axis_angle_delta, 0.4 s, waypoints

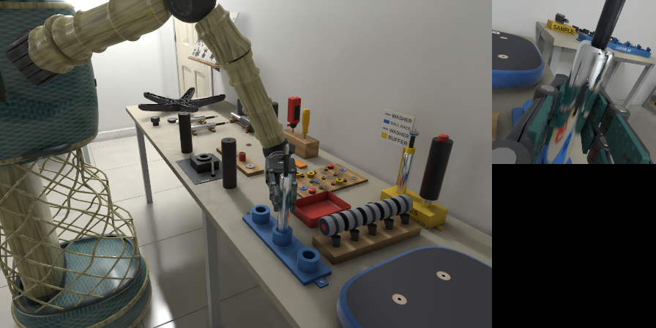R 588 -745 139, -38 -91 -17, -92 38 1, 26. Base. Camera 225 -1370 561, 35 84 -42, 92 -39 0

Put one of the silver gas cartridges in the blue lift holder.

position: 0.0 0.0 -2.7; rotation: 0.11 -0.07 0.99 0.1; gripper: 0.0
base: 0.0 0.0 0.0
